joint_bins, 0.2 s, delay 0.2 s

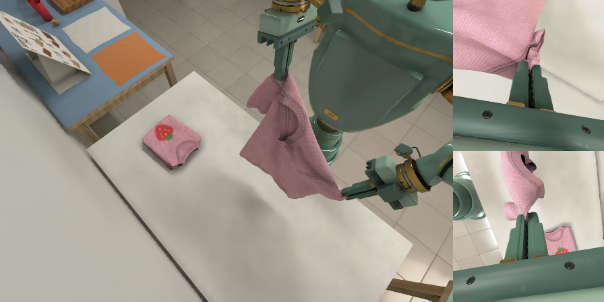R joints 131 27 -86 79 -103 121 -70, 466 -99 593, 18 23 -95, 98 -5 18, 3. L joints 107 59 -88 120 -114 76 -134, 482 183 395, 45 -37 -81, 2 92 -40, 4. Torso joints 400. Base. Camera 786 67 948, -28 -31 -91, -71 71 -2

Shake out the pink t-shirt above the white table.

128 124 131 128 128 126 136 8 123 116 120 127 118 123 160 1 128 128 128 128
